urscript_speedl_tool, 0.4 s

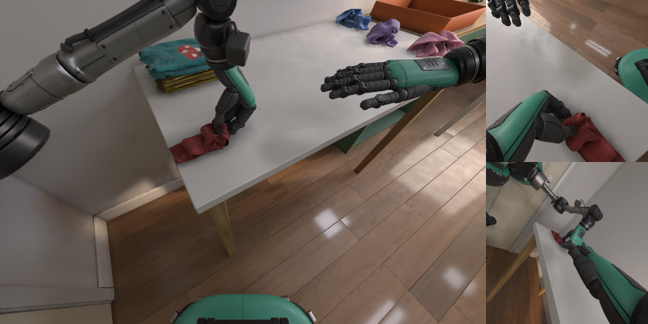R 245 235 291, -37 92 9, -93 -37 6, 29, tips 56 104 74, 27 143 97, 4 153 102, -18 145 98, -40 123 85. L -44 268 290, -47 86 -17, -81 -50 -29, 6, tips 15 -34 126, 21 -57 126, 4 -54 126, -12 -49 122, -28 -60 110. Base. Head 0 32. Camera 1088, 0 80 60, 100 0 0

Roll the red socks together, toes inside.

speedl(in_tool([0.000, 0.000, 0.000, 0.00, 0.00, 0.00]), a=5) # right
rq_move(178) # right
set_thumb([0.000, 0.000, 0.000]) # right
set_index([0.000, 0.000, 0.000]) # right
set_middle([0.000, 0.000, 0.000]) # right
set_ring([0.000, 0.000, 0.000]) # right
set_little([0.000, 0.000, 0.000]) # right
speedl(in_tool([0.000, 0.003, 0.006, -0.03, 0.01, 0.01]), a=5) # left
rq_move(255) # left
set_thumb([0.000, -0.016, -0.005]) # left
set_index([0.000, 0.015, -0.003]) # left
set_middle([0.000, 0.002, 0.000]) # left
set_ring([0.000, 0.000, 0.000]) # left
set_little([0.000, 0.021, -0.002]) # left
set_base([0.000, 0.000, 0.000])
set_head([0.00, 0.00])
